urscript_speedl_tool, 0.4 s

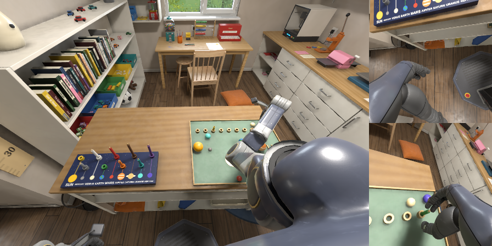R 462 603 561, -1 100 -1, 55 2 83, 27, tips 14 26 125, 23 68 125, 7 68 126, -10 41 65, -21 39 60. L -261 593 -35, 31 85 -43, 50 -53 -68, 96, tips 15 12 123, 21 -106 124, 4 -106 125, -13 -107 122, -28 -104 102. Base. Head -26 48. Camera 729, 0 74 67, 100 0 0

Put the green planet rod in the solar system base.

speedl(in_tool([-0.052, 0.079, 0.061, 0.00, 0.01, 0.15]), a=5) # right
rq_move(184) # right
set_thumb([0.000, 0.000, 0.000]) # right
set_index([0.000, 0.000, 0.000]) # right
set_middle([0.000, 0.000, 0.000]) # right
set_ring([0.000, 0.000, 0.000]) # right
set_little([0.000, 0.000, 0.000]) # right
speedl(in_tool([0.000, 0.000, 0.000, 0.00, 0.00, 0.00]), a=5) # left
rq_move(0) # left
set_thumb([0.000, 0.000, 0.000]) # left
set_index([0.000, 0.000, 0.000]) # left
set_middle([0.000, 0.000, 0.000]) # left
set_ring([0.000, 0.000, 0.000]) # left
set_little([0.000, 0.000, 0.000]) # left
set_base([0.000, 0.000, 0.000])
set_head([0.00, 0.00])
